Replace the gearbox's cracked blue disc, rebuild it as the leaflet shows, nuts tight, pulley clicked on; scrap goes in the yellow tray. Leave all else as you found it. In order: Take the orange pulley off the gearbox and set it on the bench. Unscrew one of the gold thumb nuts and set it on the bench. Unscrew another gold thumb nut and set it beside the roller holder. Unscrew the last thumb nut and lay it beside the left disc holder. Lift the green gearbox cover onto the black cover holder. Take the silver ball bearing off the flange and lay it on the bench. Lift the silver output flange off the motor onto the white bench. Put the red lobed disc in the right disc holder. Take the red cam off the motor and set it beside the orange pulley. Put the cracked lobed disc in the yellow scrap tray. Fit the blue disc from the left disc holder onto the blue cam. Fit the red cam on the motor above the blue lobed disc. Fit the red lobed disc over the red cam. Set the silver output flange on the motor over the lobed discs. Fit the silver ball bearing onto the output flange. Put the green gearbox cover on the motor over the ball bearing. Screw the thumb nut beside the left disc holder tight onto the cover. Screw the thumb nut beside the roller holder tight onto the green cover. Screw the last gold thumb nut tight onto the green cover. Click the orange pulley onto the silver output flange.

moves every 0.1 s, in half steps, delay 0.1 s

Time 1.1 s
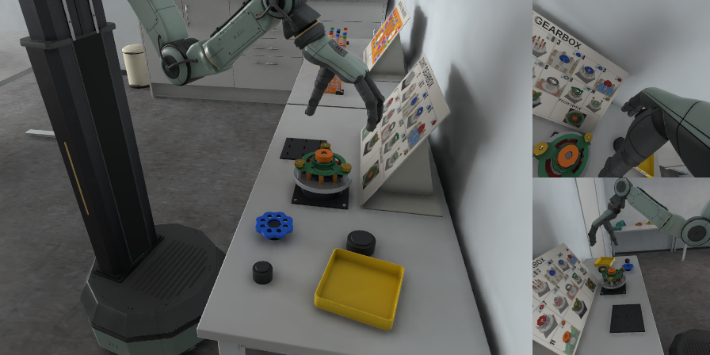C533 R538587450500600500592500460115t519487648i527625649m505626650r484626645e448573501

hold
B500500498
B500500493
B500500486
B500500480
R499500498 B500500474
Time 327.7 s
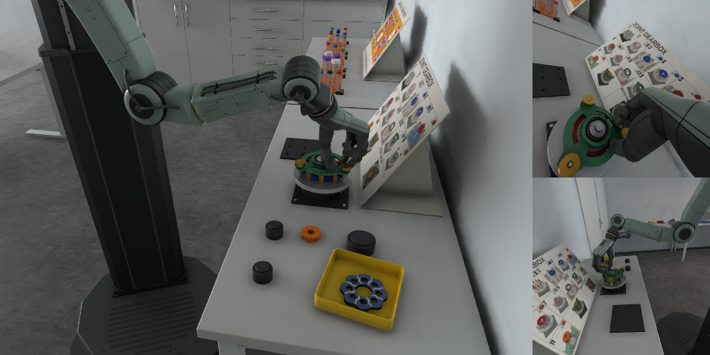C533 R541622458501600500589499546031t521534649i531580650m509588652r487548580e435582463

R530500471m499490497
R533500492i499494499m500496499
R525500517i499494499m500500501
R511498538i500498500m500502501
R491500543i500500501
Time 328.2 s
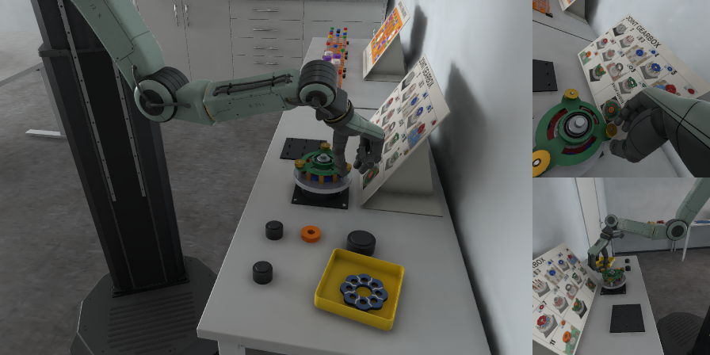C533 R548622454500600500589500545027t520533649i531579650m508578649r487548580e442578461

R475500541i500501501
R466500527t507507499i500501500
R466502506t507508499
R476500481t502502500
R489500460t499500500
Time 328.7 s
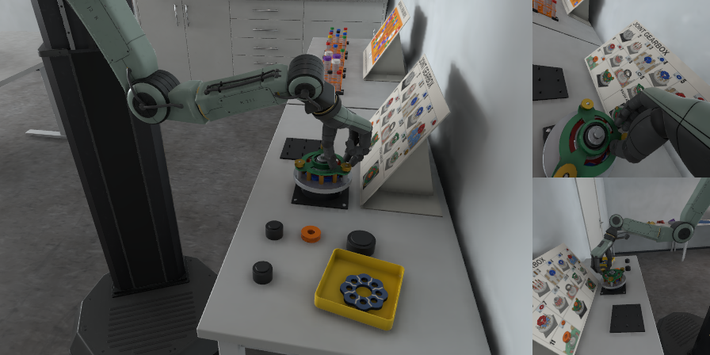C533 R542622461500600500589500545028t520533648i531580650m508580650r487548580e435582464

R506500454m500497499
R521502458m500491497
R532502473m500490497
R535502492i498493499
R525500517i499494499m500500501
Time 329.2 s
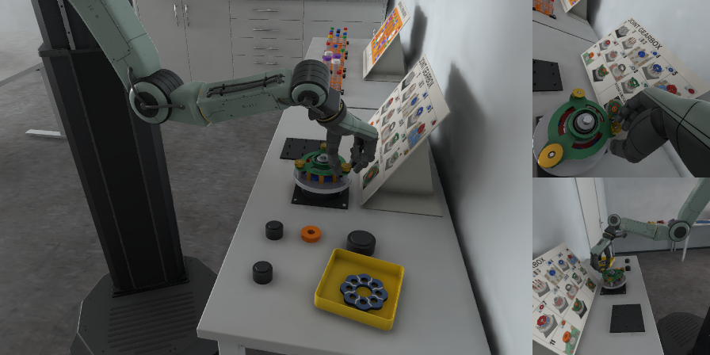C533 R545622453500600500589500546029t519533648i532584651m508579649r487548580e440580461

R511498538i500499500m500502501
R491500543
R473500541t504503500
R466500528t508507500
R466500506t506508500
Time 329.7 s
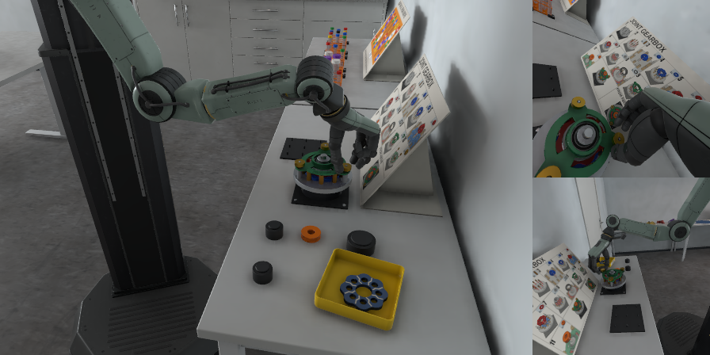C533 R545622460500600500589500545033t516527649i531579650m508580650r487548580e439580464

R474500481t501502500
R489502460
R508502452
R523502456t499499500m499491498
R532502471m499489497
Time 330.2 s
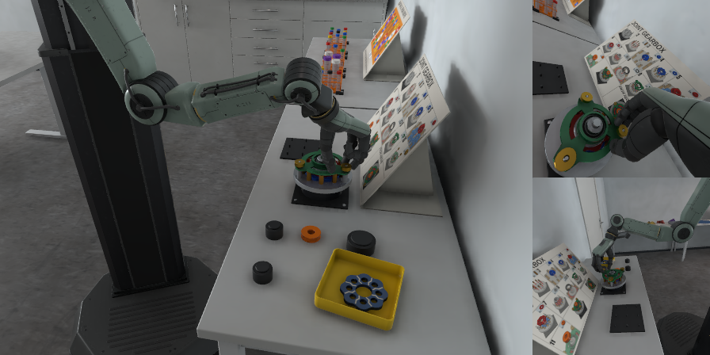C533 R541622456501600500589499546032t520533649i531581651m509588652r487548580e436581462

R533500492i498494499m499496499
R524498519i499495499m500500499
R511498538i500499500m500502501
R491500543
R475500541
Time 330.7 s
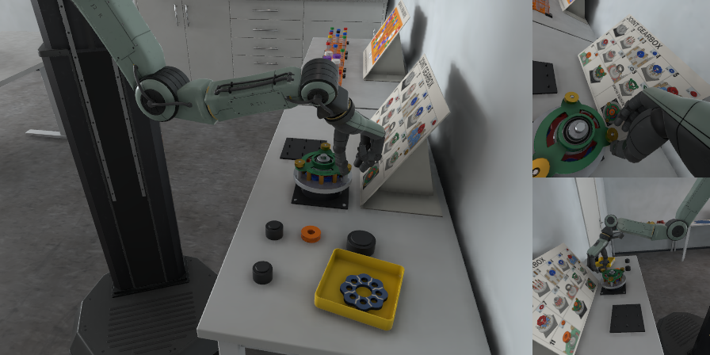C533 R548622456500600500589500545030t516530649i531579650m508579649r487548580e442579462

R474500520t507507499
R489500487t506508499
R499500471t502503500
R502500478t499500500
Rt499499500
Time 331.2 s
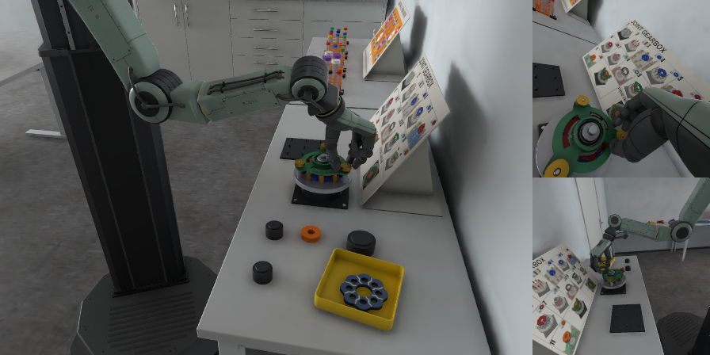C533 R544622457500600500589500545027t521534649i531579650m508580650r487548580e438581463

hold
R500500502
Rt500503500i500495499m500495499
Rt500505500i500494499m500494499
R500500500500502500500i500494500m500494500
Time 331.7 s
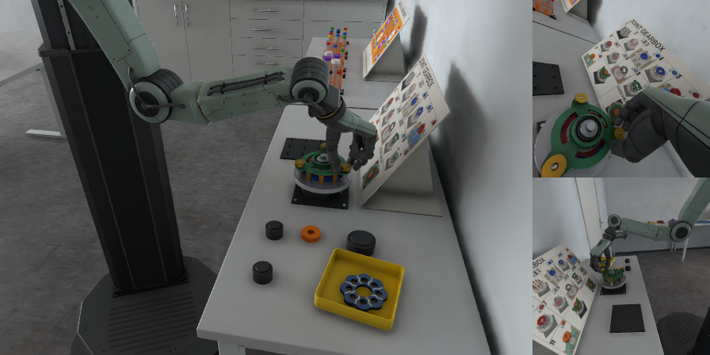C533 R544622457500600500589500545026t520533649i531578650m508579650r487548580e438580462

Rt500504500i500499500m501500500
R500500502500502500500t500505499i499498500m500498499
Rt501517495i498493497m499492496r500500497
R500500500500516500500t503528490i498487495m499486494r500500496
R500500500500538500500t504530488i498486494m499485493
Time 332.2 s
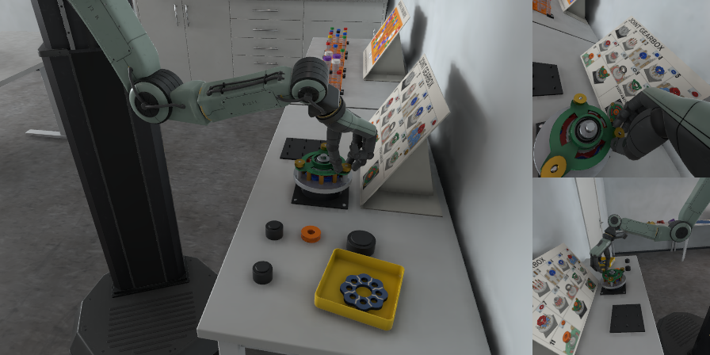C533 R544622457500600500590500544019t519537649i531574650m508575650r487548579e438581463

R500500502500554500500t504530488i498485495r500500496
R500500502498562500500m499486494
R500498500498564500500t505529489r500500497
R500498500500562500500t506529489m500485494r500501497
R500500500500562500500
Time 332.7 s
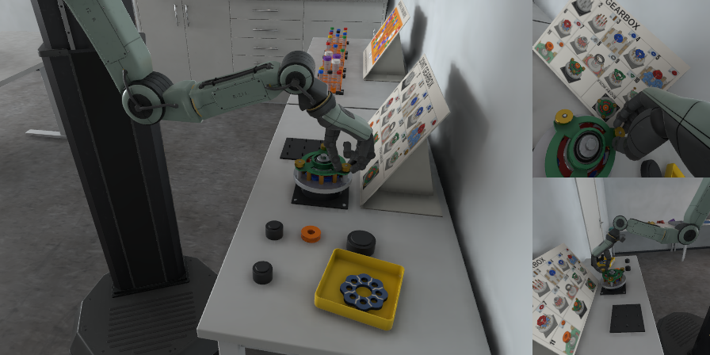C533 R544622457500600500600500496015t518539648i531573649m507574649r487548573e431584468

R500500500498564500500r500501497
R500500502498564500500
R502500500498564500500t507529489r500501497
R500500500500564502500
R500498500500564502500
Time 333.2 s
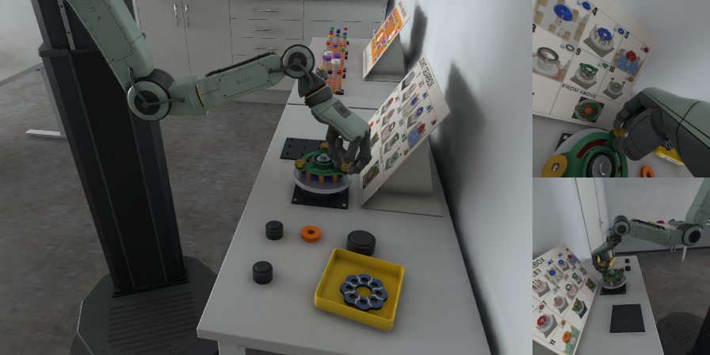C533 R544622457501600500580500440015t516539648i532572649m509575650r487550569e433583474

R499500498500552502500t509529489m498483493r500502499
R499498498500528500500
hold
R497498497t512529489
hold
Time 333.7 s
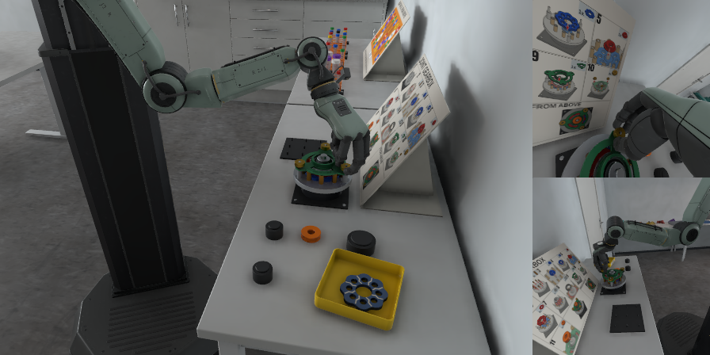C533 R545622457501600500553500415014t515540648i532571649m507575650r487552567e440581477

Rt507516495i498493498m501491496
Rt500502500i500499500m500499500
R499498498500498500500t499500500i500501500m500501500
R499500498t499499500
R499500498500486500500i499501499m500501499
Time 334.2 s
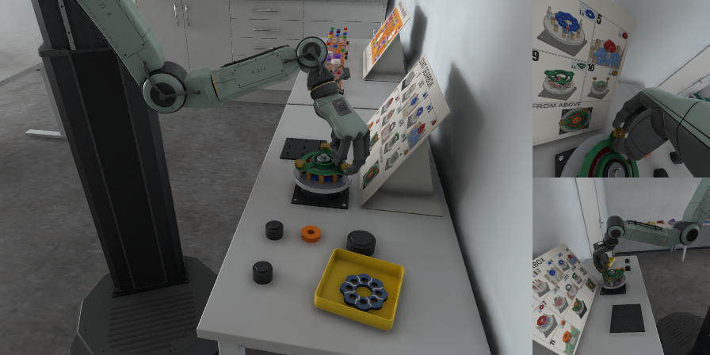C533 R545622457500600500554499416018t515538648i533573650m507576650r487552567e440581477

R499500498500460502500t500500499m500501500
R498500500502442500500t500497499i500504500m500505500
R498500500502434500500t502494500i499507500r500498505
R499498498500444498500t504494501i499508501m501503500r500496508
R500498500500470498500t504497501i499504501r500497509
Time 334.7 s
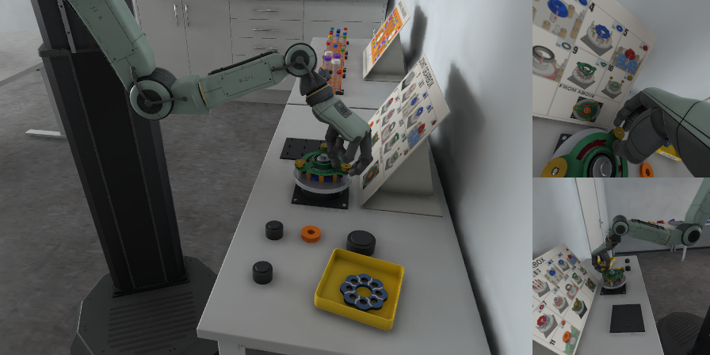C533 R544622457499600499584501446028t516533648i532579649m507581650r487551570e434583474

Rr500499507
Ri500499500r500500505
hold
Rt502499501
Rt502500501i500499500m500499500
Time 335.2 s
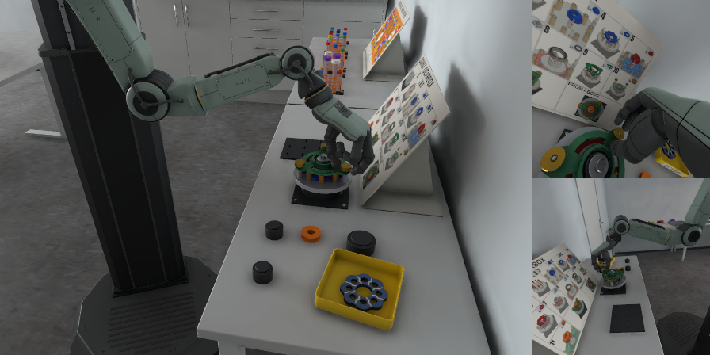C533 R544622457500600500588500453030t519532648i531581650m508581650r487549579e432584473

Rt501504500i500495500m500495500
Rt500505500
R500500500500502500500t500506500i500495500m500495500
Rt500505500i500495500m500494500
R500500500500502500500t500500499i500495500m500499500
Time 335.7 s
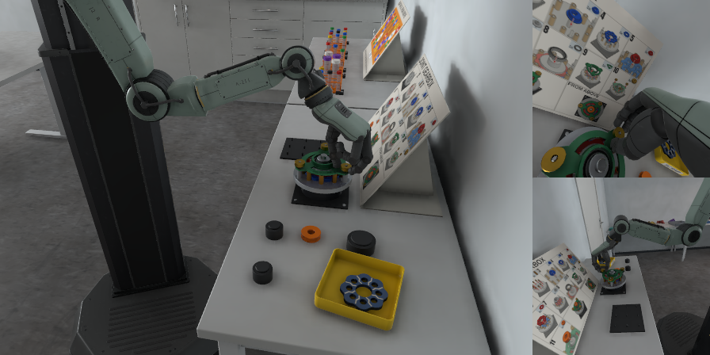C533 R544622457500600500588500452020t519537649i531576650m508576650r487549579e432584473

R500500500500504500500t500505498i499498499m500497498
R498502500500522500500t501517495i498494497m500492496r500500498
R498500501500546500500t502525492i498490496m500489495r500500496
R500500500500562500500t503523493
R502500500500568500500r500500496
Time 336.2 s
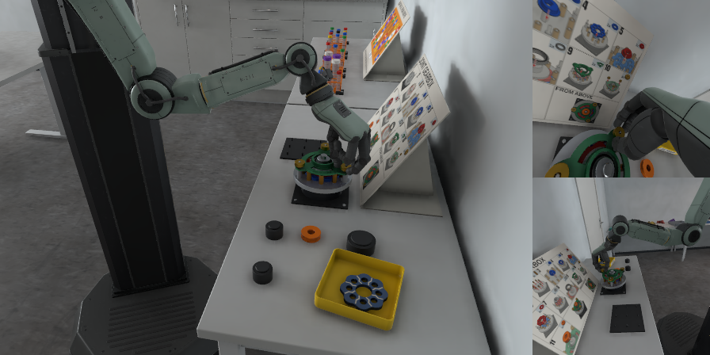C533 R544622457500600500573500432016t517539648i531574649m508576650r487549577e434583474

R500498498500568500500t507523493m499487495r500500497
R499498498500568502500t509525491i498490496m499485493r500500497
R499498498500568502500t511528490i497489496m499483493r500501497
R500498500500568502500t512530489i497487496r500501497
R500498500500568502500t514529489r500501497
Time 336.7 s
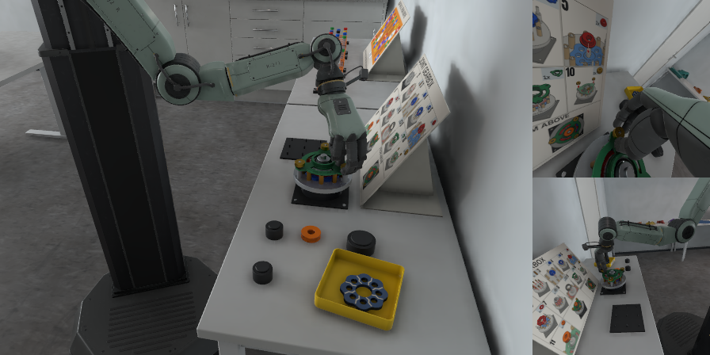C533 R544622457500600500517500401014t512540648i532573649m508574649r487549572e448577479

R504498501500566500500t515529489i497485495m499488495r500501497
R506498501500546500500t516529489i496484494
hold
Rt518528489i496483494r500501499
hold
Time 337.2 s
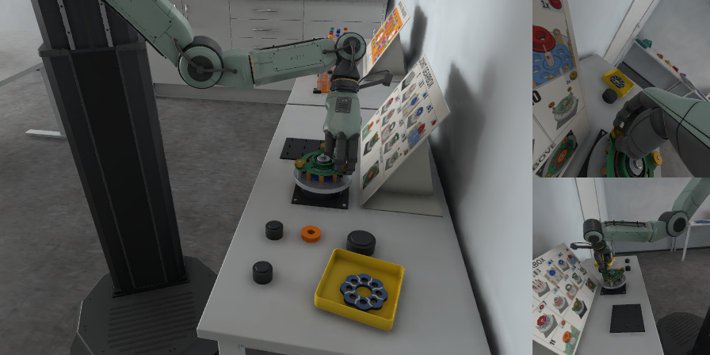C533 R544622457500600500477499403011t512542647i532574650m507569648r487550568e461568481

Rt516524491i496484494m500494497
Rt506510497i498493498m500498499
Rt499500500i499500500m500501500r500499501
Rt500499500m500501500
Rt501499500i500501500m500501500
Rm500501500
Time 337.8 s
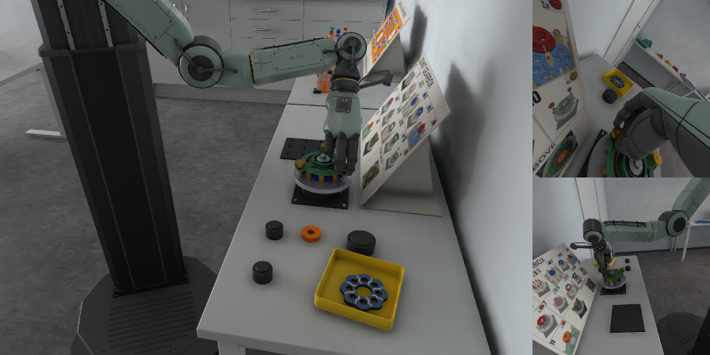C533 R544622457500600500477500403015t511540647i532576650m507570648r487550569e461567481

Rt502498500i500502500m500502500
R504490499t503493500i500506499m500507500r500499502
R504480499t506488501i499509500m501513501r500499506
R500468498500494500500t506487501i499510500m501516501r500499507
R494458492500490500500t505488501i499510500m501513501r500499507
R480466472500484500500t502490501i500510500m500510501r500499505
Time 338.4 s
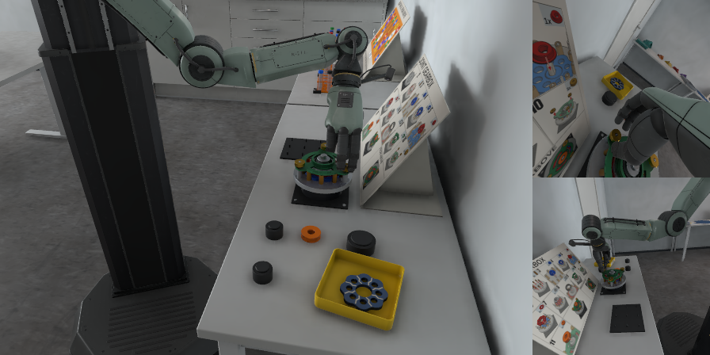C533 R544618457500600500479500402037t517529648i531585650m508584649r487549574e461567480

R466482448500474500500i500506499
R450502428500468500500i500502500m500503500r500500502
R443518415500466500500t501499500
R441536415500468500500
R444548420500468500500
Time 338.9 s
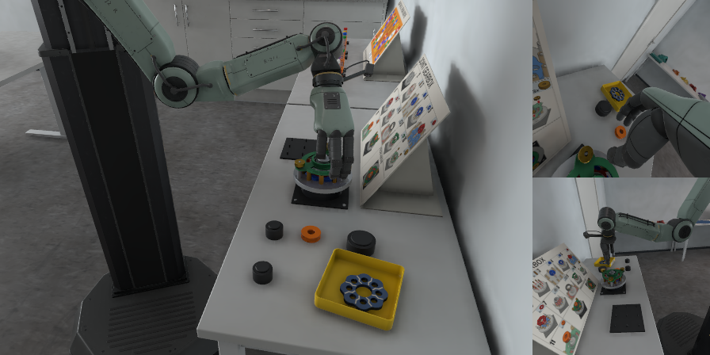C533 R534615441500600500503500400056t519519649i531594650m508593650r487548579e445578474

R453558432498472500500
R464564446498476500500
R474562463500482500500
R485556480500488500500
R494542492499492498500
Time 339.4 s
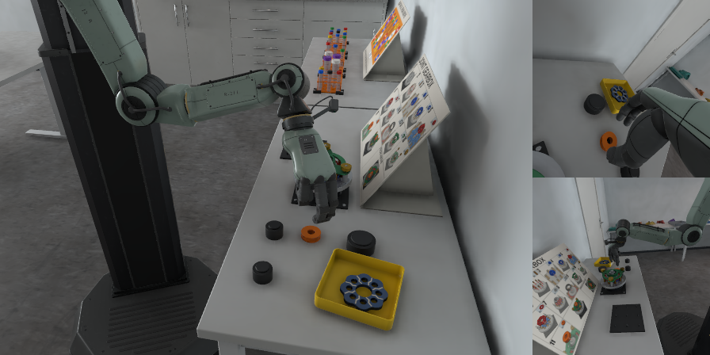C533 R522630424499600501528501404056t520519649i531593650m508594650r487548579e427585469

R497526497
R498512500498498500500
hold
hold
hold
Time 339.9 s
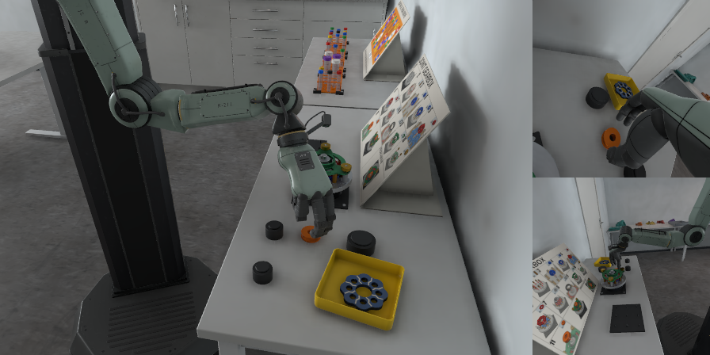C533 R521637423500600500532500405056t520519649i531593650m508594650r487548579e424586469

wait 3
R500512498
R500524498
R498526500
R498526500
R500520500
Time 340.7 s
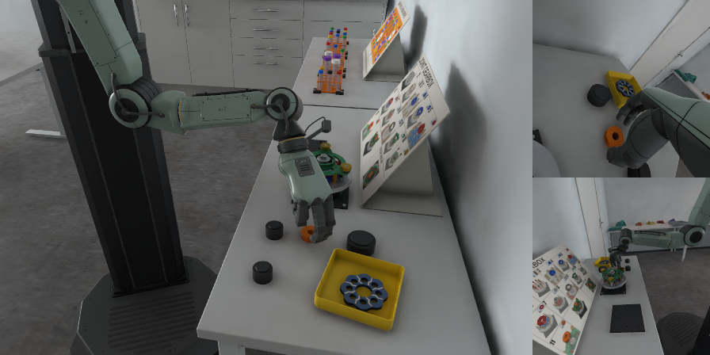C533 R521641423500600500532500405056t520519649i531593650m508594650r487548579e424586469

R500514500
hold
R500502500
hold
hold
Rt500502500i500498500m500498500
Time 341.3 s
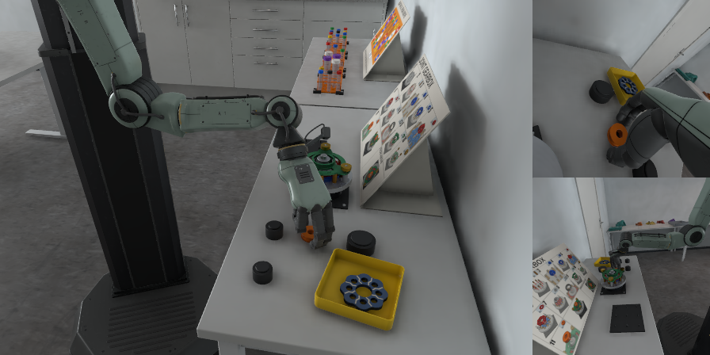C533 R521644423500600499532500405056t520519649i531593650m508594650r487548579e423586469

Rt500506500i500495500m500495500
Ri500495500
Rt500505500i500495500m500495500
Rt500505500i500495500m500495500
Ri500495500m500495500
Rt500505500i500495500m500495500
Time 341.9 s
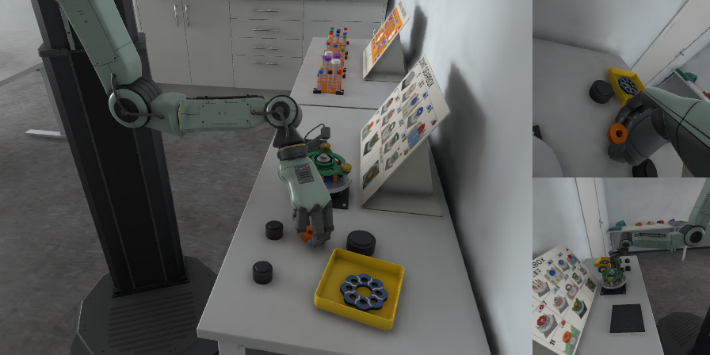C533 R521644423500600500532500405041t520526649i531586650m508586650r487548579e423586469

Rt500500499i500494500m500499500
Rt500505499i500498500m500499500
Rt500511498i499497499m500497499r500500497
Rt501516497i499496498m500495498r500500496
Rt501511498
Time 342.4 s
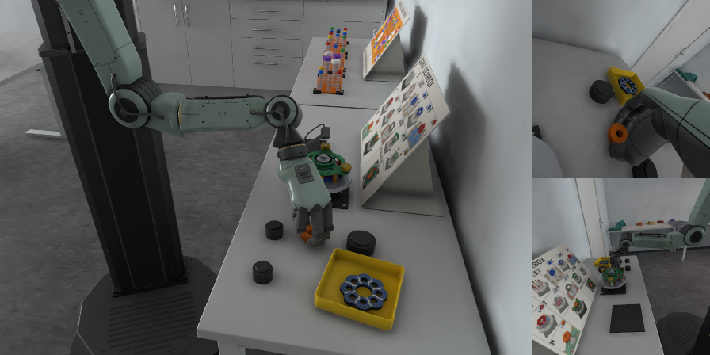C533 R521644423500600500532500405037t519528649i531583650m508584650r487548578e423586469

Rt501511498i499493499m500494498r500500497
Rr500500497
Rt501511498r500500497
R500498500t501511498m500495499r500501497
R500492500r500501497
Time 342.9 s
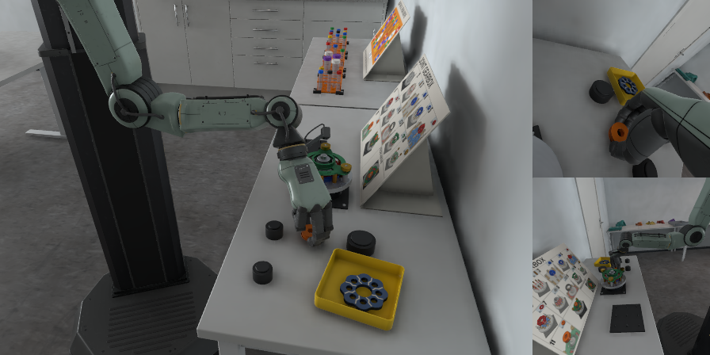C533 R521644423500600500532500405033t519530648i531582650m508583649r487548573e423586469

R500486502r500501497
R500472502500496500500t501512497r500501497
R502456507500490500500
R506434524500478500500
R510420548500462500500t501511498i499494498r500502499
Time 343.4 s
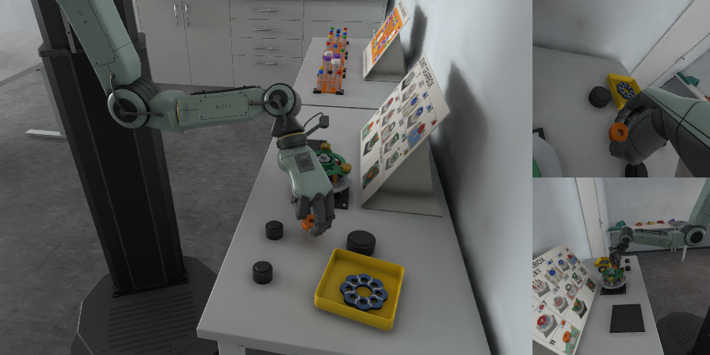C533 R522636424500600499538499407033t520531648i531582650m508583650r487550568e423586469

R515420570502452500500
R521426588502446500500
R524440599500442502500
R527452606500440502500
R525466603502440500500
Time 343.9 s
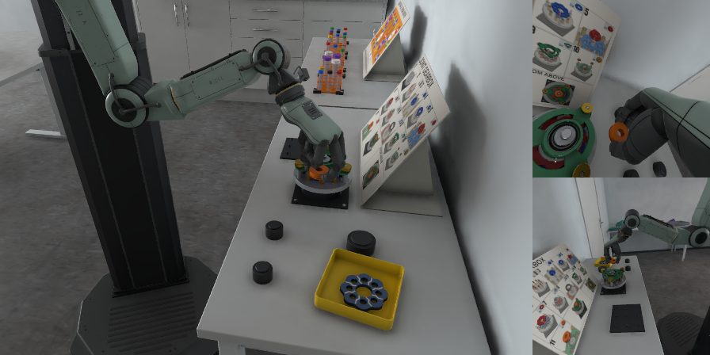C533 R527616447500600499577499436033t520530648i531582650m508583650r487552568e420587472

R523480595502442500500
R517496572502450500500
R512510549502460499500
R508518525502476499500
R502518509502488500500
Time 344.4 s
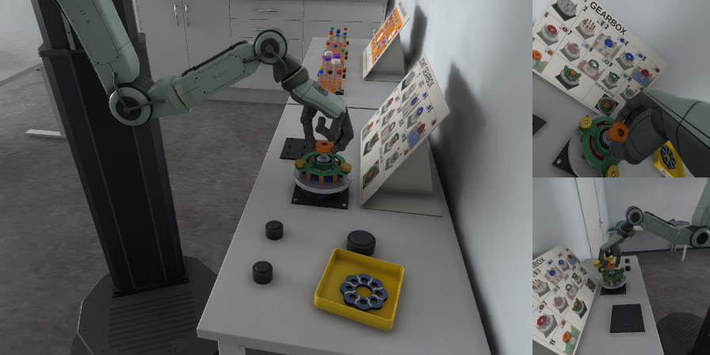C533 R532614467500600498597499477033t520530648i531582650m508583650r487552568e421587474

R500512502
hold
R500500500502500499500
R500500500
hold
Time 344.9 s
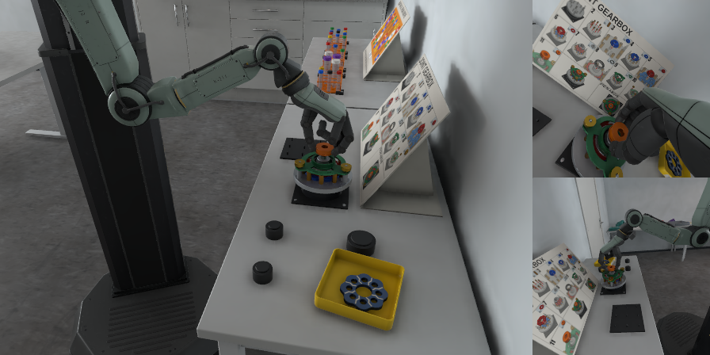C533 R532616467500600500598500480033t520530648i531582650m508583650r487552568e421587473

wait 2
R498506500
R498512501499500498500
R498514501
R498512500
hold
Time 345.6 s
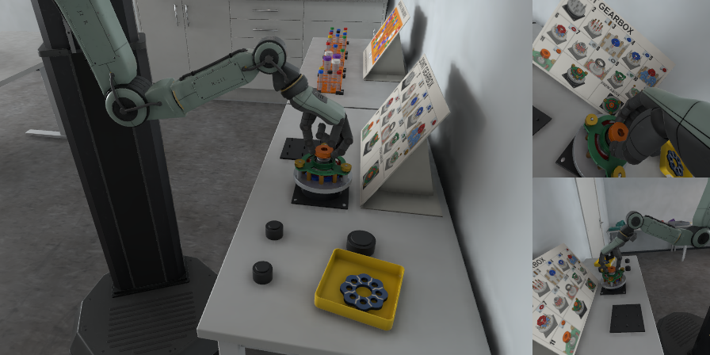C533 R532618467501600499598498480033t520530648i531582650m508583650r487552568e419588474

R500502500
hold
hold
R500502500501500502500t501508498i500495499
R500504498t500503500i500498500m500499500
Rt500499500i500501500m500501500
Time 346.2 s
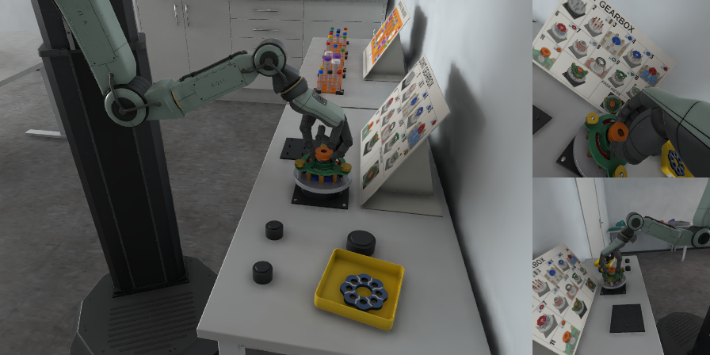C533 R532619467501600500598499480033t520530648i531582650m508583650r487552568e419588474

hold
R500500500i500501500m500501500
R500498500t500499500i500501500m500501500
R500490500t500497500i500503500m500503500
R500484500t500494500i500506500m500505500r500498503
